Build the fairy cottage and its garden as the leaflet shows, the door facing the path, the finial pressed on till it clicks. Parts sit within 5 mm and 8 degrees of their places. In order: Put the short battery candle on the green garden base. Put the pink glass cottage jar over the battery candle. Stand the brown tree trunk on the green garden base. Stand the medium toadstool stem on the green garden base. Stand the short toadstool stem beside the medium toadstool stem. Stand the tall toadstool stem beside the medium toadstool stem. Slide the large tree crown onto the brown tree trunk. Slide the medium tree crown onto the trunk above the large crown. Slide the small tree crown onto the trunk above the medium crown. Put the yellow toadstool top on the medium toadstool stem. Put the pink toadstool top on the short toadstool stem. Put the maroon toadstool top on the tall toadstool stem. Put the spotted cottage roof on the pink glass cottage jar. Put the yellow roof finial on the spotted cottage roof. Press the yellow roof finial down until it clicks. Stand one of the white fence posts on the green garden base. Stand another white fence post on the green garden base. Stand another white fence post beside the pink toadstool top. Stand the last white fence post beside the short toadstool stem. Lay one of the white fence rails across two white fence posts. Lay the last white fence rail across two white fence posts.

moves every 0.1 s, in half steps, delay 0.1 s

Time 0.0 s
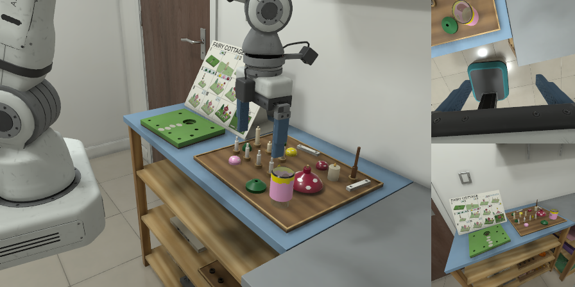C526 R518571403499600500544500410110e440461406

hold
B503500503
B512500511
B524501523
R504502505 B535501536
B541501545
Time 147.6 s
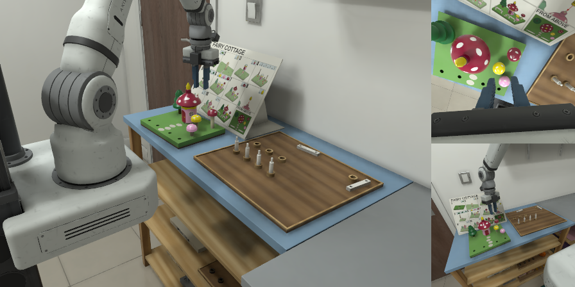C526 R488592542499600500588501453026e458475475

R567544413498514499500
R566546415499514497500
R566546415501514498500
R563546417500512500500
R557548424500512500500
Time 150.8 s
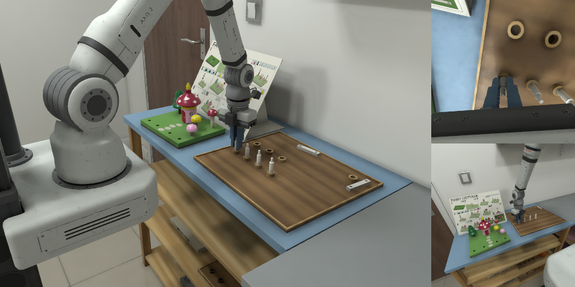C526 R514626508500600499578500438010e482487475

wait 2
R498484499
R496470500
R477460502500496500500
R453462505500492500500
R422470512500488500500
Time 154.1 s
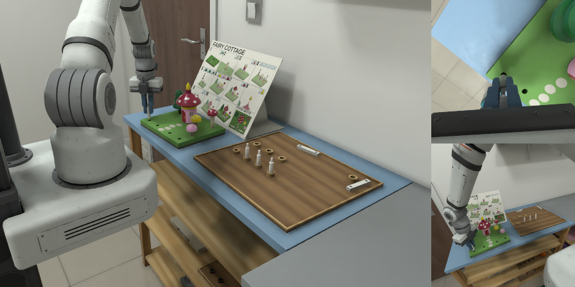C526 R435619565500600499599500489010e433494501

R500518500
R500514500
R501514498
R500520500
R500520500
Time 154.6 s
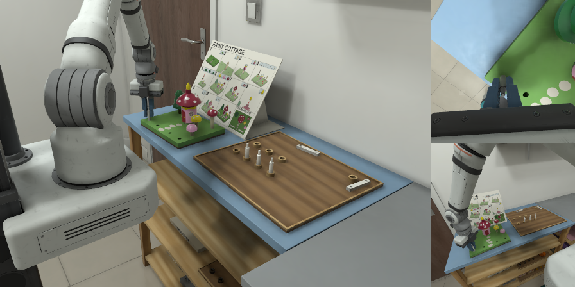C526 R435623565500600500599500489010e434496502

R500514500
hold
hold
hold
R500502500500500500516
hold
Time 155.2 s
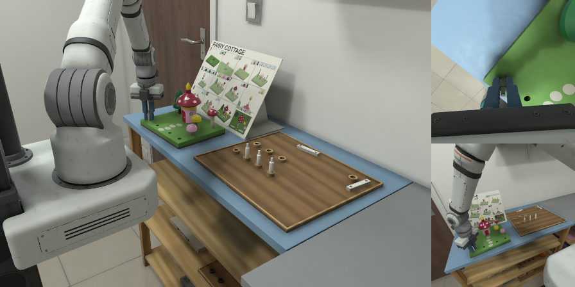C526 R435626565500600499599500489010e434497504

hold
hold
hold
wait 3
R500482500
R501462498
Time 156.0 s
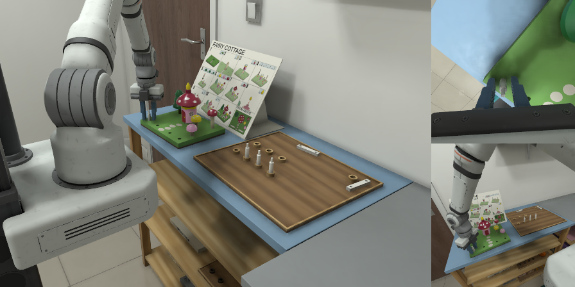C526 R435626565500600499599500489026e434498504

R503446495
R508444488500502500500
R526452466500508500500
R545462442500514500500
R562474422500518500500
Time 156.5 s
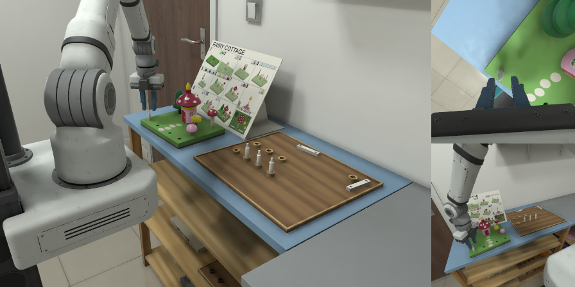C526 R438615562500600500599500487026e435490497

R572482416500520500500
R579490412500520500500
R583492412500520500500
R584494415498520499500
R587496419498520499500
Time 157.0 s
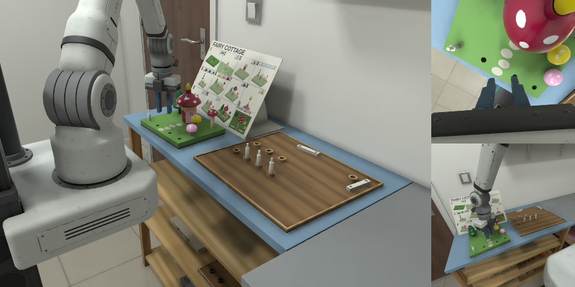C526 R455610542500600501596501471026e444479485

R589498422498520499500
R591496423500522500500
R594496427498522499500
R595496429498520499500
R598498431498520499500
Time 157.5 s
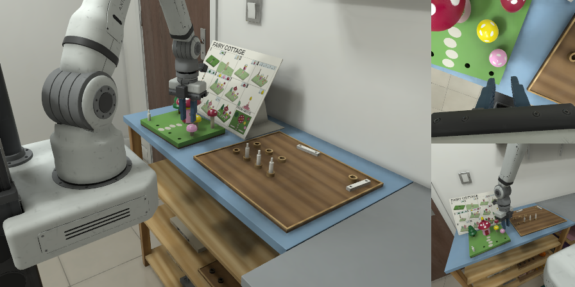C526 R478610522499600500589501454026e456474474

R599498434500520500500
R602498438499520497500
R603500440499520497500
R602502446498520499500
R599506452500520500500
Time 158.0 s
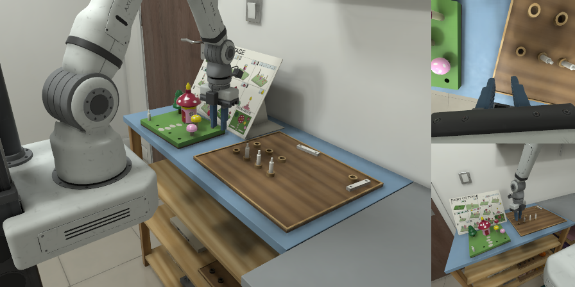C526 R502609506500600500579500439026e468474466

R581510461498516499500
R559514472499512497500
R535516484
R522516493500504500500
R511510497
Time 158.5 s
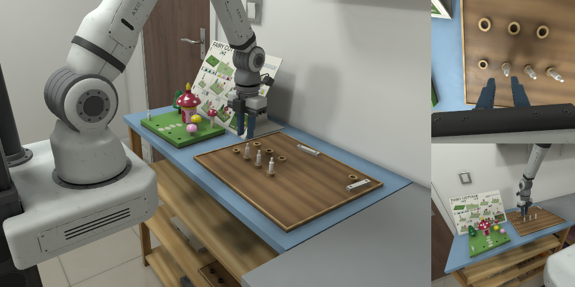C526 R520612497500600500571500430026e479477462

hold
hold
hold
hold
R499514502
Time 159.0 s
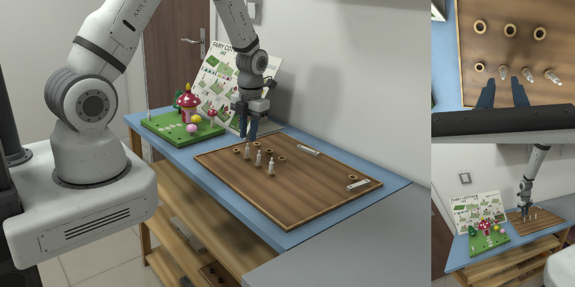C526 R522613497499600500570500429026e481478463

R497528501
R498542499
R500546500
R500540500
R500532500
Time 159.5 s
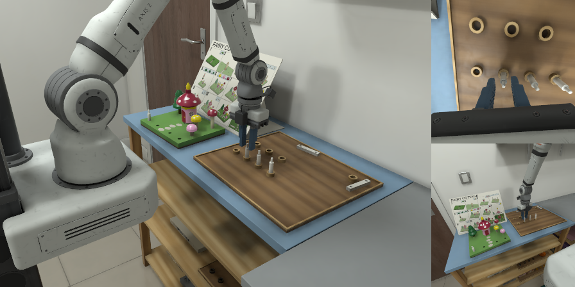C526 R521622497499600500571500429026e484482466

R500522500
R501516498
R500508500
hold
hold
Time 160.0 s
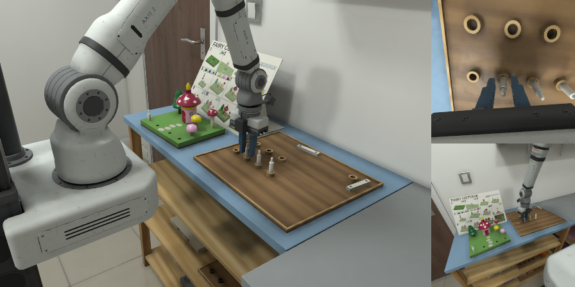C526 R521626497499600500571500429026e487486468

hold
R500500500500500500474
hold
hold
hold
hold
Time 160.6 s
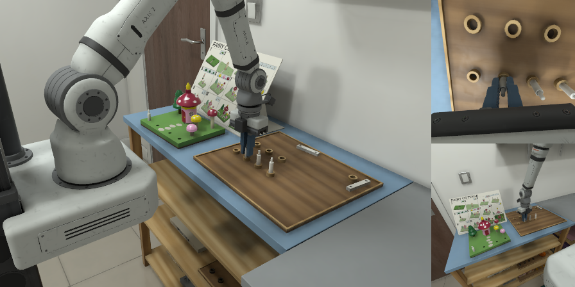C526 R521626497499600500570500429011e487486468

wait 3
R500484500
R496468500
R478456507
R456458516500498500500
R430464527500496500500
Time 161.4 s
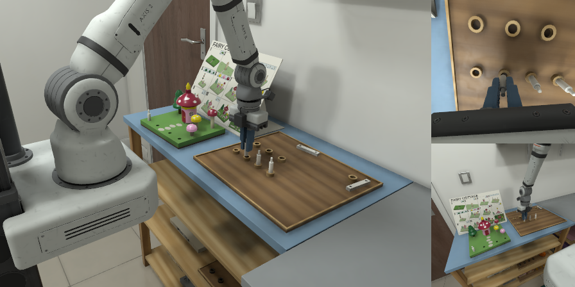C526 R520621497499600500570500429010e484482466

R411470538500494500500
R400476546500494500500
R398482549500494500500
R400486554500494500500
R401488557501494503500
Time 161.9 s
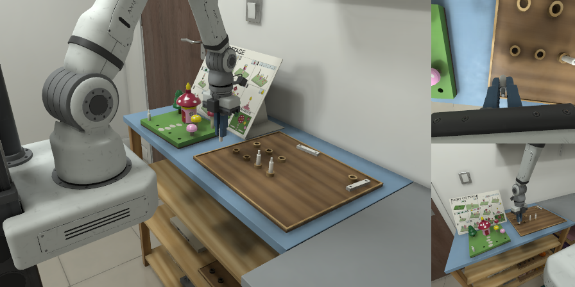C526 R499614507501600500574499432010e469475469

R404490561501494503500
R406490564
R409490568502494501500
R412490572502494501500
R415490573500494500500
